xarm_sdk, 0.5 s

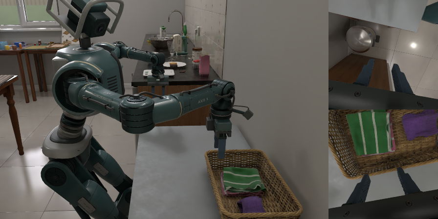R 508 -289 920, 1 1 -100, 0 -100 -1, 60. L 302 349 891, 0 -1 -100, -100 1 0, 40. Base. Camera 318 -1151 1395, 1 93 -36, 100 -1 -1
right.set_servo_cartesian([508.1, -288.9, 919.9, -179.6, -0.6, 0.0])
right.set_gripper_position(463)
left.set_servo_cartesian([301.6, 348.9, 890.6, 179.9, -0.3, -90.4])
left.set_gripper_position(309)
base.move(0.0, 0.0, 0.0)

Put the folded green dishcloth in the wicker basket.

right.set_servo_cartesian([424.5, -289.9, 957.3, -179.5, -0.5, 0.0])
right.set_gripper_position(540)
left.set_servo_cartesian([301.6, 349.0, 890.7, 179.9, -0.3, -90.4])
